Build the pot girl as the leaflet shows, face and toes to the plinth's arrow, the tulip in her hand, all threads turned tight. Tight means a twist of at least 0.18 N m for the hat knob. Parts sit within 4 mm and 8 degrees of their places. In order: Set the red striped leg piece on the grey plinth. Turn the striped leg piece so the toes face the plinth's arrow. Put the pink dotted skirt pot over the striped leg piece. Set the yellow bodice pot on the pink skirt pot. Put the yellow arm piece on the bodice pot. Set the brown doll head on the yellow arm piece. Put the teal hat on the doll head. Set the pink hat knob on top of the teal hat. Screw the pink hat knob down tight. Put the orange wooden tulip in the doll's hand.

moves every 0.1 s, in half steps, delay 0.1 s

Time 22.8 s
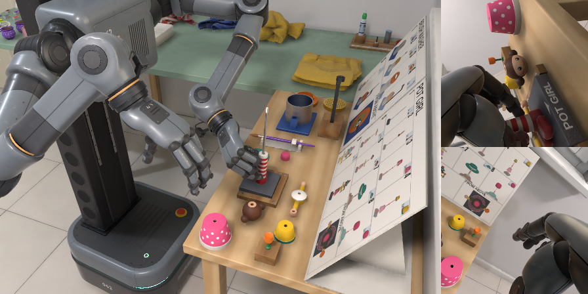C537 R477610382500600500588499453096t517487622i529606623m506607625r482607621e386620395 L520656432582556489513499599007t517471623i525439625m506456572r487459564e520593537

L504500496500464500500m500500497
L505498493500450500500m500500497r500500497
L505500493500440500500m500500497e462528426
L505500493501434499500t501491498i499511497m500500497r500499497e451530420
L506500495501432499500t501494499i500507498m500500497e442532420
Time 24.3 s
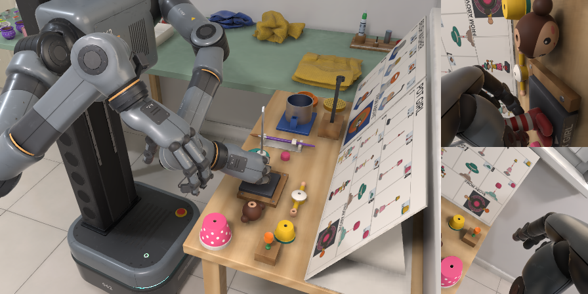C537 R477610382500600500588499453096t517487622i529606623m506607625r482607621e386620395 L520655432542556571414500551008t517471623i525436625m506456565r487458557e490602498

Lt500504500i500497500
Lt500507500i501491499m500501505r500501505
Lm500501507
Li500496500m500500507r500501505
Lm500499505r500502507
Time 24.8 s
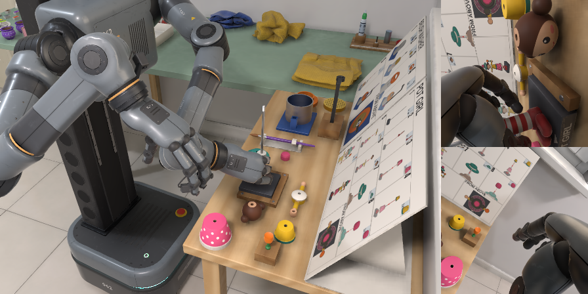C537 R477610382500600500588499453096t517487622i529606623m506607625r482607621e385620395 L520655432543556571414500551019t517478623i526428624m506457569r487459560e490602498

Lr500502508
Lm500500502r500500507
Lr500499506
hold
hold
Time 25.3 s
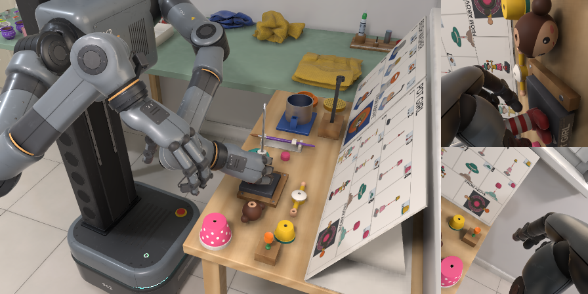C537 R477610382500600500588499453096t517487622i529606623m506607625r482607621e385620395 L520655432543556571414500552021t517480623i526428625m506456575r487460570e490602498

Lr500499501e503510503
Le501522504
L501498499r500499500
L496490493r500499499
L489482483499504499500r500499500
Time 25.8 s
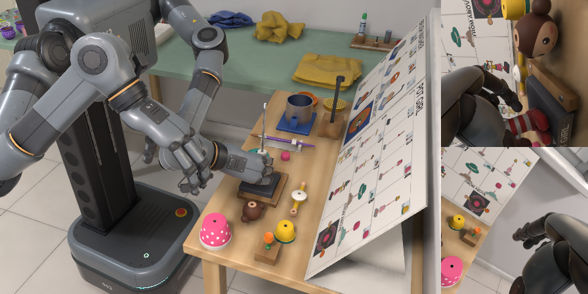C537 R477610382500600500588499453096t517487622i529606623m506607625r482607621e386620395 L520655432543556571414500552021t517480623i526428625m506456575r487460570e490605498

L481474474499508499500r500500499
L476470471500508500500r500501498
L481474474500506500500r500501497
L487484482
L495492491500502500500
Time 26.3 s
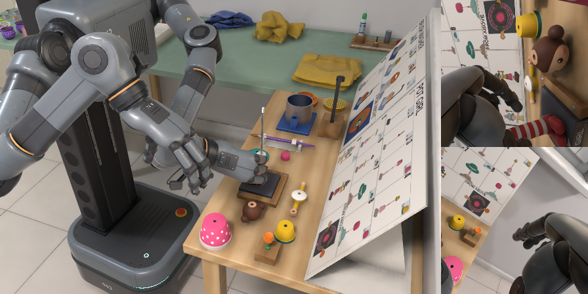C537 R477610382500600500588499453096t517487622i529606623m506607625r482607621e386620395 L516649426547556569417501556021t517480623i526428625m506456575r487460568e485602494

hold
hold
L509496513499506501500
L516492526499512501500e561480531
L520492533500512500500e560468532
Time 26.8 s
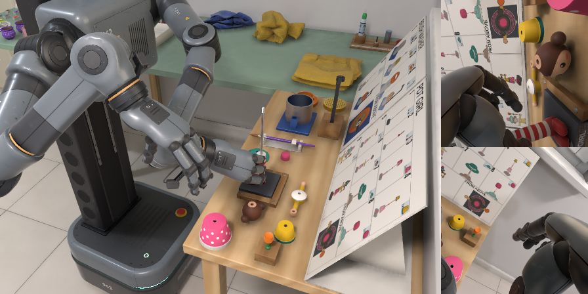C537 R477610382500600500588499453096t517487622i529606623m506607625r482607621e386620395 L516648425548556567419500558021t517480623i526428625m506456575r487460567e487601495

L517494530500510500500t500498500i500503500e547464530
L516496523500506500500t500495500i499505500e532476520
L512498516i499505500
L508500509t500496500i499505500
L503500503t500497500i499505500
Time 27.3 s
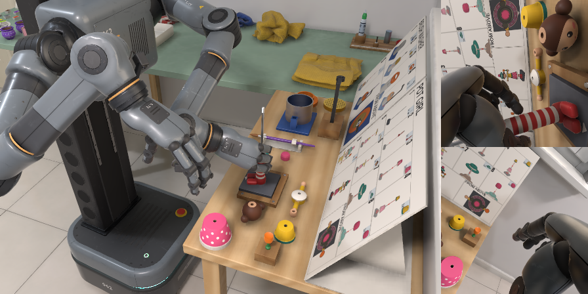C537 R477610382500600500588499453096t517487622i529606623m506607625r482607621e385620395 L520646432554556563424501565015t517476623i525432625m506456575r487460567e498594503

Lt500497500i499505500
Lt500496500i499506500
Li500501500
Lt500496500
Lt500498499i499506498
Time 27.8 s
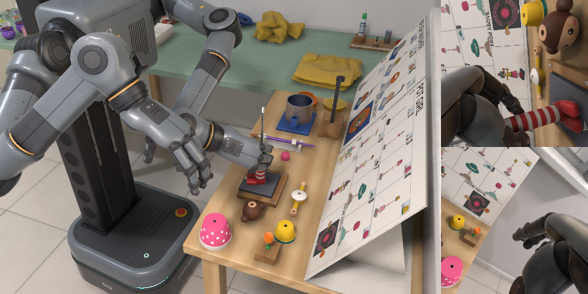C537 R477610382500600500588499453096t517487622i529606623m506607625r482607621e385620395 L521646432553556563423501564008t517472623i525437626m506456575r487460567e498594503

Lt501495499i499511497m500500498r500500498
Lt501493498i499513496m500500497r500500497
Lt501492498i499511497m500500497r500500497
L499500501500502500500t501491498m500500497r500500497
L499500501500508500500m500500497r500500497
L499500501500516500500m500500497r500500497
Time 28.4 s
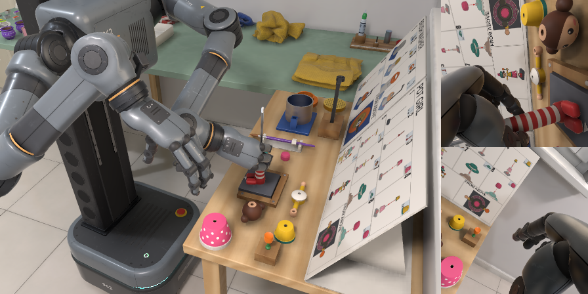C537 R477610382500600500588499453096t517487622i529606623m506607625r482607621e385620395 L521646432554556563424501565006t516471623i525439625m506456571r487460563e499594503

L497500503500526500500m500500497r500500497
L497498503500534500500
L498498504501528501500m500500497r500499497
L500500503501520501500t501494499i499507498m500500498r500500498
Lt500498499i500502499m500500501r500500501
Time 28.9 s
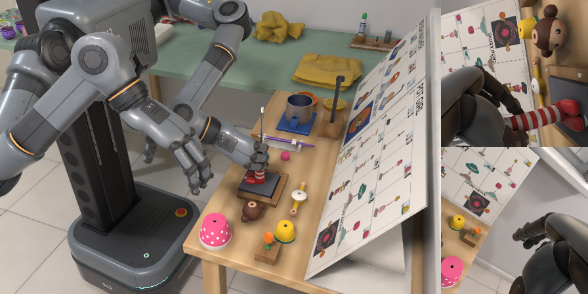C537 R477610382500600500588499453096t517487622i529606623m506607625r482607621e385620395 L521646432567556549441500581006t516470623i525440625m506456567r487459559e505591510

L500502500t500501500i500499500
L499502501500500500500t500501500i500499500
Lt500502500i500498500
L500500500t500503500i500498500
Lt500506500i500493500m500500501r500500501
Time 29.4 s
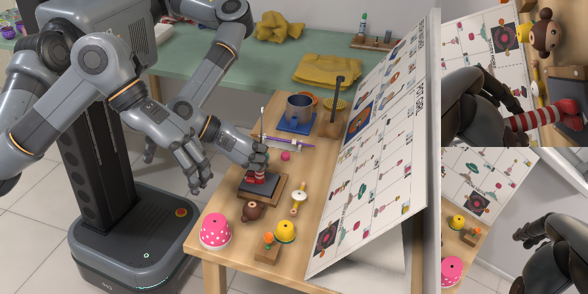C537 R477610382500600500588499453096t517487622i529606623m506607625r482607621e385620395 L521647432569556546445500583009t516472623i525437625m506456568r487459560e507591511

Lt501508500i501490500m500500504r500500504
Lt501505500m500500505r500500505
Lm500500505r500500505
Lt500497500i500503499m500500504
L499498501t500494500i500506499r500500502
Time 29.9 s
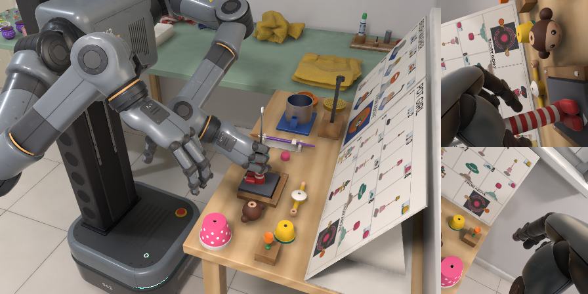C537 R477610382500600500588499453096t517487622i529606623m506607625r482607621e385620395 L521647432569556546445500583021t517479623i526428625m506457573r487460565e507591511

L496498501i500505500
L499498501499500501500t500496500i500504500
Lt500497500i500504500
Lt500497500i500504500
Lt500497500i500504500
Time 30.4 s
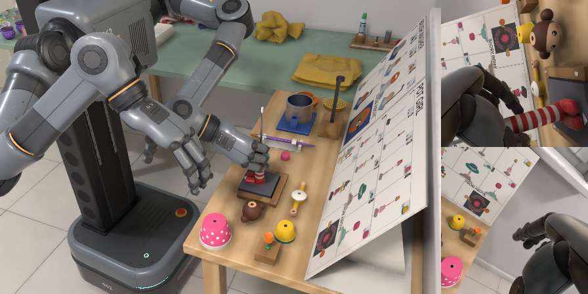C537 R477610382500600500588499453096t517487622i529606623m506607625r482607621e385620395 L520647432569556546445500583010t517473623i525435625m506457575r487460567e507591511

Lt500497500i500504500
Lt500499500i500499500
Lt500497499i500504499m500500499
Lt500492498i499509497m500500497r500500497
Lt501488497i499513496
L499500501500508500500t501490497i499511496m500500497r500500497
L497500503500516500500t501492498i499509497m500500497r500500497e512484513
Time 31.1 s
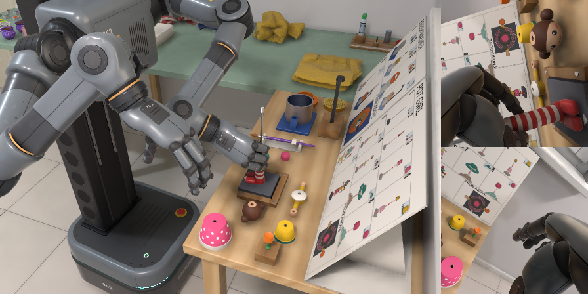C537 R477610382500600500588499453096t517487622i529606623m506607625r482607621e385620395 L521647432569556546444500583006t517469623i525438625m506456573r487460564e507591511

L497500503500520500500t501491498i499510497m500500497r500500497
L499500501500520500500t502490497i499511496m500500497r500500497
L499500501500514500500t502489497i499512496m500500497r500500497
Lm500500497
Lm500500497r500499497
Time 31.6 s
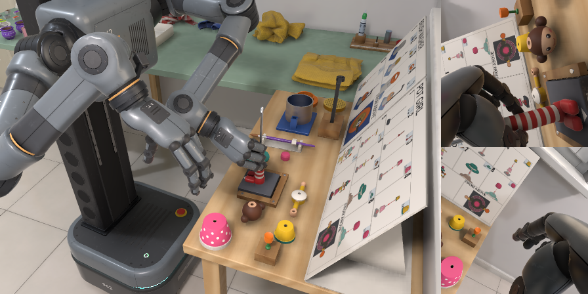C537 R477610382500600500588499453096t517487622i529606623m506607625r482607621e386620395 L520647432575556534458501591005t517469623i525439624m506456568r487459560e510588516

Lm500500497
Lt502491498i499511497
Lt501496499i500505499m500499500r500500501
Lt500501500i500500499m500500502r500501501
Li500499500
Lt500501500i500498500
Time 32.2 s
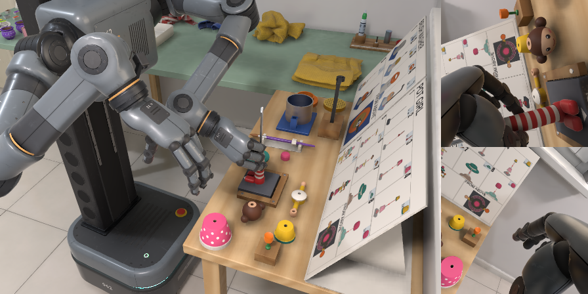C537 R477610382500600500588499453096t517487622i529606623m506607625r482607621e386620395 L520647432575556534458501591007t516470623i525437625m506456566r487459558e510588516

Lt500502500i500498500
Lt500504500i500497500
Lt501509500i501492500m500500504r500500504
Lm500500506r500501506
Lm500500506r500501506
Li500498500m500500504r500500504
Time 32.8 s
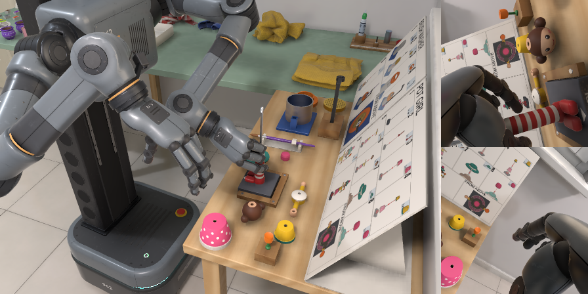C537 R477610382500600500588499453096t517487622i529606623m506607625r482607621e386620395 L520647432575556534459500591020t517479623i526429625m506457571r487460563e510588516

Li500499500m500500503r500499503
hold
hold
hold
hold
L493492495500496500500
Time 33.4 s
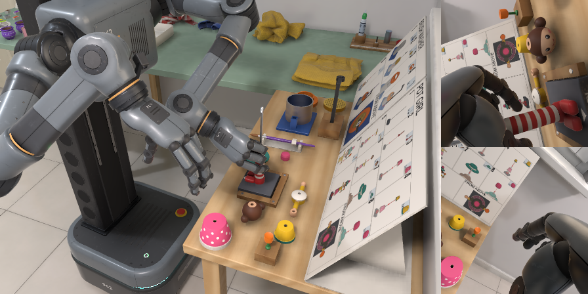C537 R477610382500600500588499453096t517487622i529606623m506607625r482607621e386620395 L520647432575556534458500591022t517480623i526427625m506457575r487459566e510588516

L484482488500492500500
L472474482500490500500
L467470479500488500500
L472472482500488500500
L481480488500492500500
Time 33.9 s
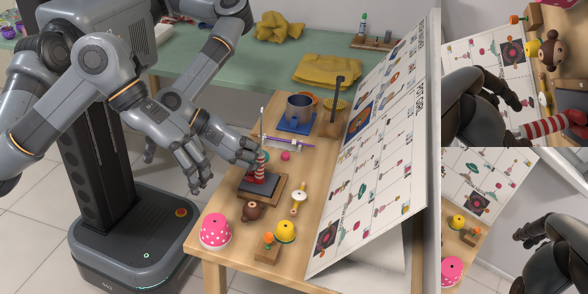C537 R477610382500600500588499453096t517487622i529606623m506607625r482607621e386620395 L514641428572556540451500587022t517480623i526427625m506457575r487459567e506588510

L490490493500496500500
hold
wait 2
Lt500501501i500498501m500500501
Lt499508502i501490502m500499512
Lt500519501i502480501m500485534
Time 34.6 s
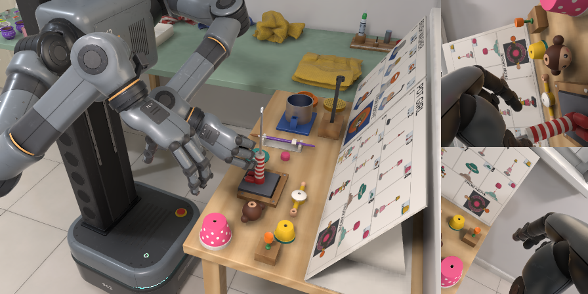C537 R477610382500600500588499453096t517487622i529606623m506607625r482607621e386620395 L512639427571556543448500586024t517481624i526426625m506457576r487459567e503587507

Lt500527499i503473498m500462545
Lt500524497m500442535
Lt500515497i501488497m500458516
Li501495498m500473501
Li500497499m500489498
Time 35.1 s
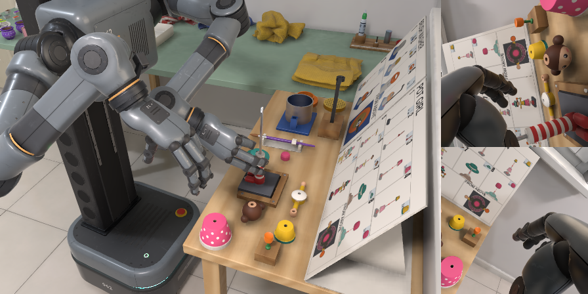C537 R477610382500600500588499453096t517487622i529606623m506607625r482607621e386620395 L512639427571556543448500586096t517512622i529396624m506402626r487459567e503587507

Lm500493499
L493502498497498506500t500495502i499510502m500505500
L482504492491496514500t500489502m500510500
L472506485482494528500m500510500
L464508479471492543500i500503500e511520512
